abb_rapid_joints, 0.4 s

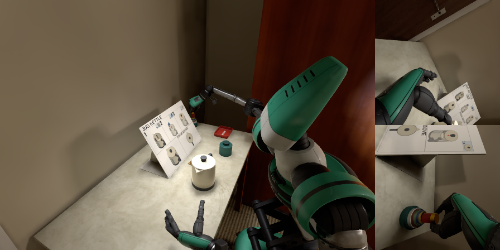R joints -46 86 76 55 109 -64 -83, 468 -760 119, 23 -41 -88, 87 49 0, 12, tips 15 26 124, 15 62 125, 6 45 63, -10 43 56, -22 41 51. L joints 10 26 12 133 81 -50 70, 504 140 173, 16 -98 13, -96 -12 27, 96, tips 15 12 123, 21 -106 124, 4 -106 125, -13 -107 122, -28 -104 102. Torso joints 114. Base. Camera 480 569 705, 2 -89 -46, -100 -1 -2
T_ROB_R: MoveAbsJ [-45.7,85.7,76.4,55.3,109.4,-63.6,-83.0], vmax, fine, tool0;
T_ROB_R: g_MoveTo 12.3;
T_ROB_R: Set_thumb [15.2,26.1,124.4];
T_ROB_R: Set_index [15.3,61.6,125.5];
T_ROB_R: Set_middle [6.2,45.2,62.8];
T_ROB_R: Set_ring [-10.1,43.1,55.8];
T_ROB_R: Set_little [-21.7,41.5,51.0];
T_ROB_L: MoveAbsJ [10.0,26.2,12.4,133.1,81.0,-50.0,70.3], vmax, fine, tool0;
T_ROB_L: g_MoveTo 96.0;
T_ROB_L: Set_thumb [15.1,12.0,123.1];
T_ROB_L: Set_index [21.1,-105.6,124.2];
T_ROB_L: Set_middle [4.0,-106.2,125.3];
T_ROB_L: Set_ring [-12.6,-106.9,121.5];
T_ROB_L: Set_little [-28.1,-104.4,102.2];
Set_torso [114.3];
Set_base [0.0,0.0,0.0];

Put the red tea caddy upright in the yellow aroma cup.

T_ROB_R: MoveAbsJ [-46.2,85.4,74.8,55.5,111.1,-61.9,-83.9], vmax, fine, tool0;
T_ROB_R: g_MoveTo 0.0;
T_ROB_R: Set_thumb [16.0,42.8,119.6];
T_ROB_R: Set_index [17.5,46.7,120.5];
T_ROB_R: Set_middle [6.1,45.2,62.7];
T_ROB_R: Set_ring [-10.3,43.4,55.5];
T_ROB_R: Set_little [-21.2,41.5,51.0];
